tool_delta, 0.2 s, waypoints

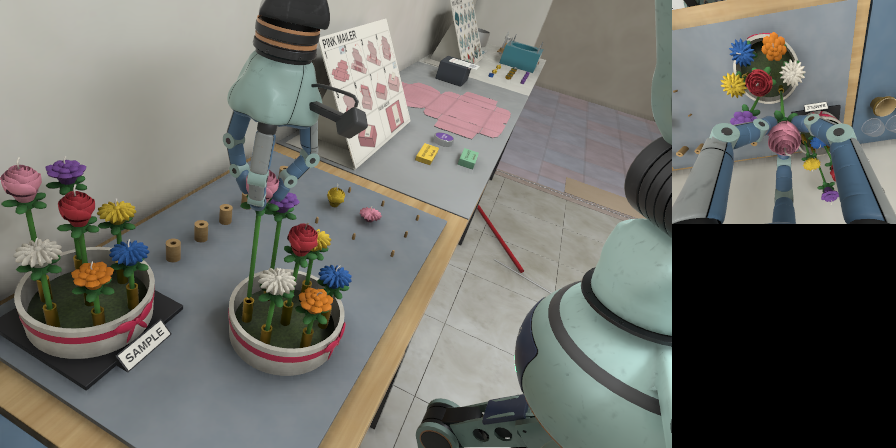R -32 277 459, -4 100 -3, -90 -5 -43, 21, tips 0 -18 146, 16 9 147, -17 10 146. Base. Camera 512, 10 55 83, 98 -18 0

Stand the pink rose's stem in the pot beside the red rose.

R500500505500500500485t500505498i493495497m507496497 B500500500
